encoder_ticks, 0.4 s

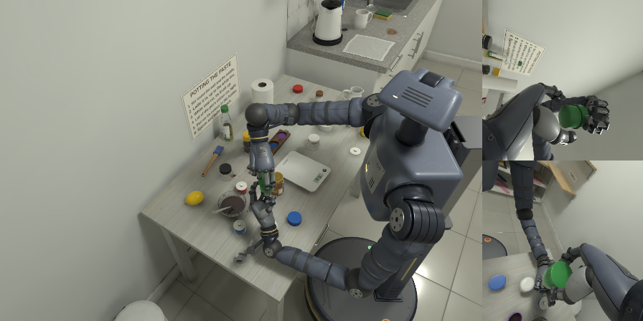R joints 72 20 -47 99 94 -95 -26, 457 -1 1084, 1 0 -100, -17 99 0, 50, tips 16 14 124, 24 78 125, 7 79 125, -10 43 56, -22 42 51. L joints 13 7 -28 80 158 -65 22, 467 9 1023, -28 -24 93, -67 74 -1, 69, tips 15 -5 125, 24 -89 126, 7 -89 125, -10 -40 66, -21 -40 59. Torso joints 678. Base. Camera 441 720 1957, 9 -67 -73, -100 -6 -7
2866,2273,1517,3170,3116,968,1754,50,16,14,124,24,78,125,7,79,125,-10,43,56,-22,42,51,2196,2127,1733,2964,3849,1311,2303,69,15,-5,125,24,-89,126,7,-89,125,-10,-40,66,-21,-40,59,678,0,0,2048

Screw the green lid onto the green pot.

2865,2273,1517,3171,3115,970,1757,35,18,49,114,22,59,121,6,61,120,-10,43,56,-22,42,51,2187,2129,1731,3021,3839,1358,2319,64,15,-8,125,24,-85,126,7,-84,125,-10,-40,66,-22,-40,59,678,0,0,2048
